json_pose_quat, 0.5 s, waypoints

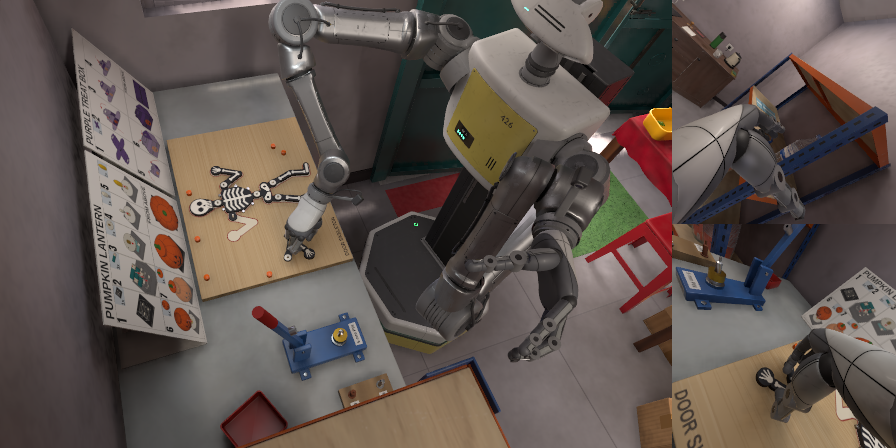R 574 -60 43, 4 1 -100, 93 35 4, 13, tips 16 30 122, 18 72 124, 7 47 80, -11 43 71. L 555 379 574, 99 -14 -3, -14 -99 8, 104, tips 9 10 133, 25 -112 135, 7 -113 135, -11 -113 131. Base. Camera 899 433 1108, -34 -40 -85, -85 51 11
{"right": {"position": [0.574, -0.060, 0.043], "rotation": [0.012, 0.568, 0.823, 0.017], "gripper": 0.013, "thumb": [0.016, 0.030, 0.122], "index": [0.018, 0.072, 0.124], "middle": [0.007, 0.047, 0.080], "ring": [-0.011, 0.043, 0.071]}, "left": {"position": [0.555, 0.379, 0.574], "rotation": [0.075, 0.716, -0.023, 0.694], "gripper": 0.104, "thumb": [0.009, 0.010, 0.133], "index": [0.025, -0.112, 0.135], "middle": [0.007, -0.113, 0.135], "ring": [-0.011, -0.113, 0.131]}, "base": [0.000, 0.000, 0.000]}

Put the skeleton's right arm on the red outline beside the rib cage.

{"right": {"position": [0.574, -0.061, 0.022], "rotation": [0.013, 0.568, 0.823, 0.017], "ring": [-0.011, 0.043, 0.072]}, "left": {"rotation": [0.075, 0.715, -0.023, 0.694]}}
